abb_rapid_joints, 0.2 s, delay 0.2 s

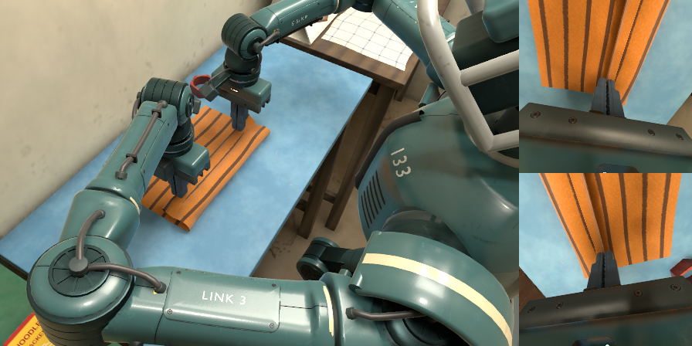R joints 97 34 -98 103 -85 85 -21, 443 -116 44, 0 0 -100, 100 -1 0, 2. L joints 96 30 -97 101 95 -85 -20, 444 92 44, -1 -1 -100, -100 1 1, 2. Torso joints 254. Base. Camera 139 438 654, 25 -58 -77, -87 -49 8
T_ROB_R: MoveAbsJ [97.0,34.1,-98.2,103.4,-85.3,84.8,-20.6], vmax, fine, tool0;
T_ROB_R: g_MoveTo 1.7;
T_ROB_L: MoveAbsJ [96.2,30.1,-97.3,100.9,95.4,-84.9,-20.3], vmax, fine, tool0;
T_ROB_L: g_MoveTo 1.7;
Set_torso [254.2];
Set_base [0.0,0.0,0.0];

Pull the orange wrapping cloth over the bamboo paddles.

T_ROB_R: MoveAbsJ [95.4,33.7,-99.1,102.8,-87.1,83.3,-20.7], vmax, fine, tool0;
T_ROB_R: g_MoveTo 2.7;
T_ROB_L: MoveAbsJ [94.6,29.9,-98.1,100.4,93.6,-83.6,-20.4], vmax, fine, tool0;
T_ROB_L: g_MoveTo 3.0;
Set_base [0.1,0.0,0.0];
